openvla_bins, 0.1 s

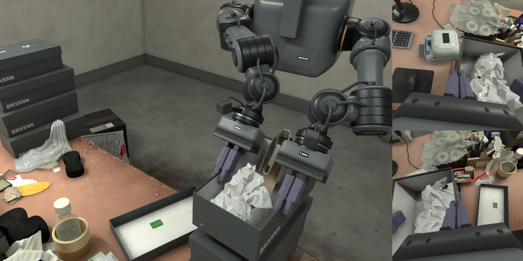R 54 98 705, -42 91 -2, -77 -34 53, 6. L 170 149 627, -41 91 -2, -77 -34 54, 6. Base. Camera 729, 2 -86 -51

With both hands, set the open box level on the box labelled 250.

128 134 129 128 129 129 13 127 135 129 128 129 130 10 128 128 128
